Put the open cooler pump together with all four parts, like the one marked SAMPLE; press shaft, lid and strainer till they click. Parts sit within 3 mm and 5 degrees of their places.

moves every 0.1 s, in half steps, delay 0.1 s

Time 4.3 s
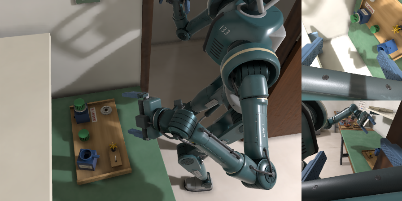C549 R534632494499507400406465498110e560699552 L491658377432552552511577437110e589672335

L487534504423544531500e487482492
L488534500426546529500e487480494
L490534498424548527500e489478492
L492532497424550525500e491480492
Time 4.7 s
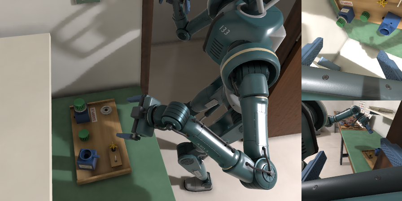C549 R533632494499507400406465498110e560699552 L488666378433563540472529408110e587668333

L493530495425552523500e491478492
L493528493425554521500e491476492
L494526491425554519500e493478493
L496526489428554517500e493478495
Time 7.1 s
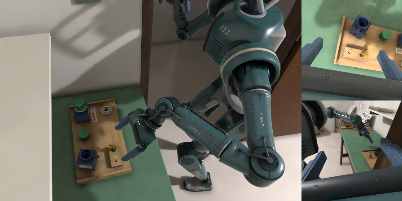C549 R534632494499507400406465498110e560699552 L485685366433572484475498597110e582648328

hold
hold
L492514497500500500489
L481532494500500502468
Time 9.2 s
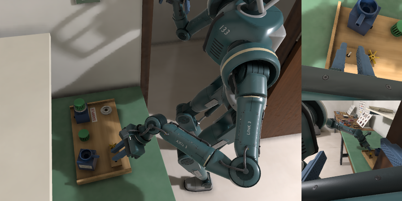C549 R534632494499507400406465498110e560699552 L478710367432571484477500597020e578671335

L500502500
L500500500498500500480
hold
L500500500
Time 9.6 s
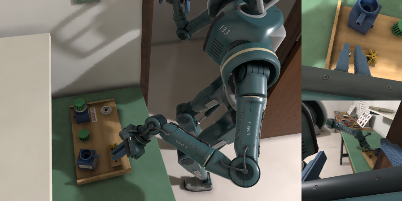C549 R534632494499507400406465498110e560699552 L478711367432572484477501597011e578671336

hold
hold
hold
L500482500
L496458499e494490497
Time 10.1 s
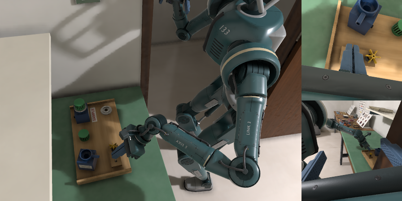C549 R534632494499507400406465498110e560699552 L478711367432571483477501597002e578671336

L484428501e482490499
L469414503e462494505
L446428505e444512518
L432452506e433526533
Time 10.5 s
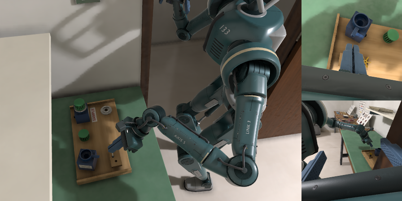C549 R534632494499507400406465498110e560699551 L474697368432571483477501597002e574669336

L440472505
L461484503
L482492501
hold
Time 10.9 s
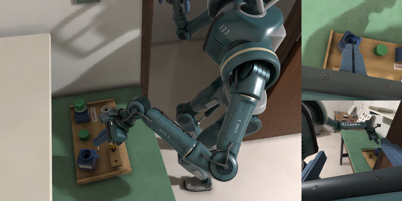C549 R533632494499507400406465498110e560699552 L463690368432572483477501597002e562673341

hold
hold
L485502495
L469504492502500500500
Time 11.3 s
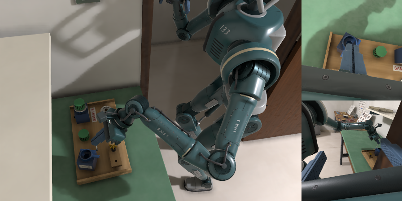C549 R534632494499507400406465498110e560699552 L462690368432571483477501597002e561673342

L455514488
L453524488502502502500
L467540490
L487552496
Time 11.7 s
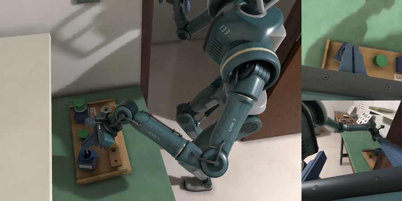C549 R533632494499507400406465498110e560699552 L453693366431571485478499597002e557675345

L498548500
L500532500
hold
L500504500
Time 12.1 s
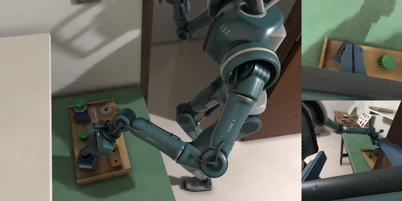C549 R534632494499507400406465498110e560699552 L452702365431571485478500597002e558677346

hold
hold
L500506500500500498500
L498512500498500498500
L498518500
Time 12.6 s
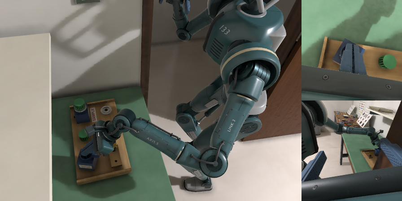C549 R534632494499507400406465498110e560699552 L452703365432572485478500597002e558678346

L500520500
L502520500
L502524500
L500532500
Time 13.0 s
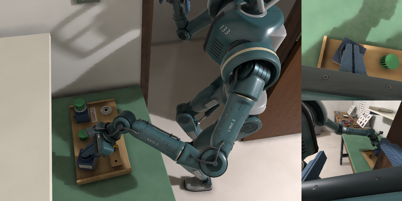C549 R534632494499506400406465498110e560699552 L452705365431571484478500597002e558679347

L500540498
L502532500
hold
L502522498501500492500
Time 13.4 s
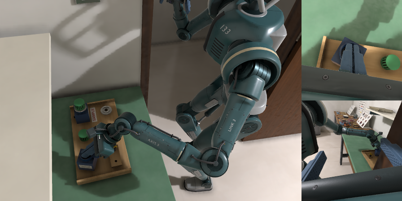C549 R534632494499506400406465498110e560699551 L451706365430569484478500597002e559679347

L502510498
L502500500e495502503
L502492500
L502488500
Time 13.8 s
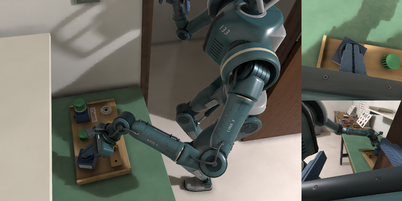C549 R534632494499506400406465498110e560699552 L451706365432571484478500597002e558679347

L500484500
hold
hold
hold
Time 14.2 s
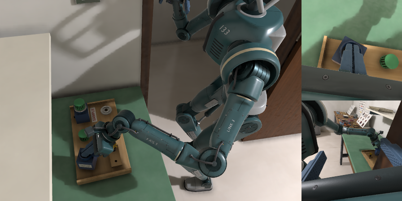C549 R533632494499507400406465498110e560699552 L452705365432572484478500597001e558679347

L500504500
L500510500
L502512500
L500506500500500500511
L500504500
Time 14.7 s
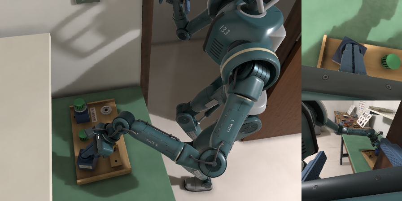C549 R533632494499507400406465498110e560699552 L452706365432572484478500597001e558679347

hold
hold
hold
hold
L502488500
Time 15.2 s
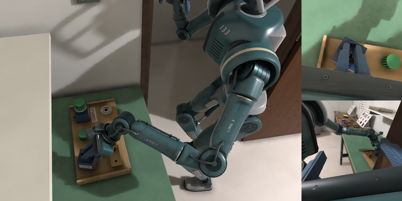C549 R534632494499506400406465498110e560699552 L451707365432572484478500597011e558679347

L504474503
L513464508
L529470517500500500526
L553484532500502500500
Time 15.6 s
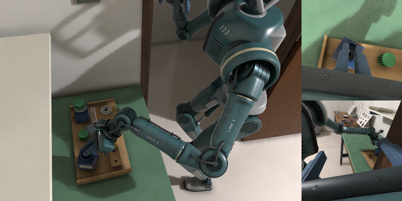C549 R533632494499506400406465498110e560699552 L454701367432572484478500597012e558678346

L573500544500502500540
L577506546500502500540
L569508543500502500532e537504488
L549508531
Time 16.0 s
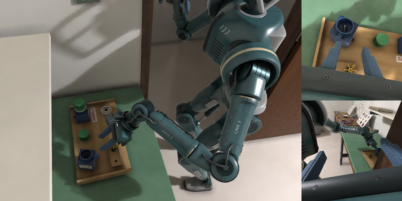C549 R534632494499506400406465498110e560699552 L467701375432572485479500598042e565676342

L531506520
hold
L504502503
L500500500
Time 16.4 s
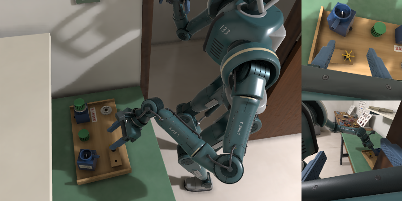C549 R534632494499507400406465498110e560699552 L474702379432572485479500598065e569677341

hold
L500502500500500500486
L500512500500496500500
L500524498500492500479
L500534498500492500500
L502538498500494500500
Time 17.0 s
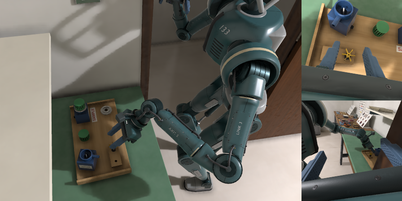C549 R534632494499506400406465498110e560699552 L474705379432572483476500597044e569679342

L502534500
L500526500
L500514498
L500506500
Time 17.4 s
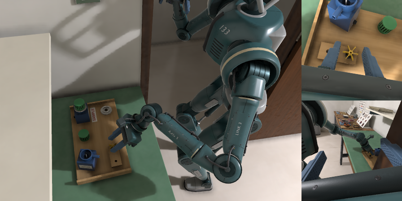C549 R534632494499507400406465498110e560699552 L474712379433572482474500597044e570681343

L500502500
L500500500500498500460
L500500500500498500460
L500500502500500500460
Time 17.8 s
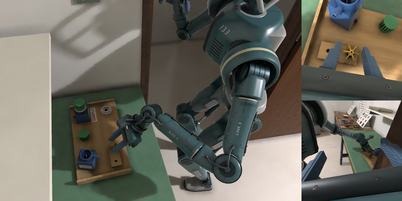C549 R534632494499507400406465498110e560699552 L474712379433572482474500596042e570681343

L500500500
hold
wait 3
L500484500
L496464497
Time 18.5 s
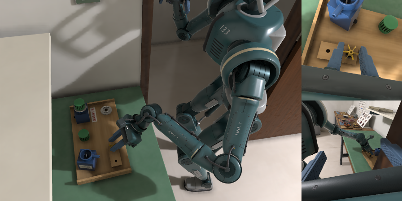C549 R534632494499507400406465498110e560699552 L474712379433572482474500596031e570681344

L479440482
L461428467
L451428457e468478496
L451438457e469484501
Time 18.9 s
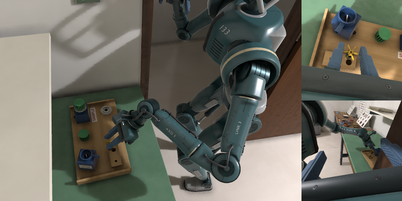C549 R534632494499506400406465498110e560699552 L470701376433572481474500596031e566677342

L463456467
L477472480
L489486492
hold
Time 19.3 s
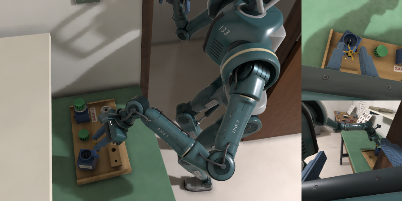C549 R534632494499507400406465498110e559699552 L463691368433572482474500596031e561674342

L500500500
hold
L498500500
L491500496
L479502494
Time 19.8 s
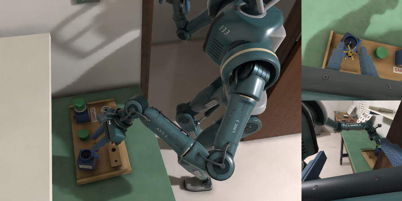C549 R534632494499507400406465498110e559699552 L462690368433572481474500596031e561674342

L465504492
L457506490
L463510491
L475512493
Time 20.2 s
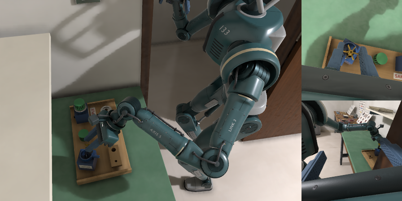C549 R534632494499507400406465498110e559699552 L455691366433572481473500596031e556675345

L489512496
L498512500
L500514500
L500518500
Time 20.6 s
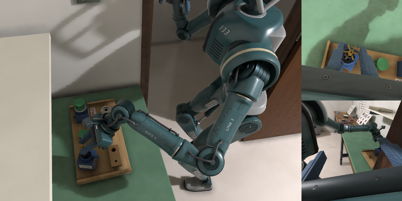C549 R534632494499507400406465498110e559699552 L452694365433572481474500596031e555676347

L500524500
L500528500
L500530500
L502530500
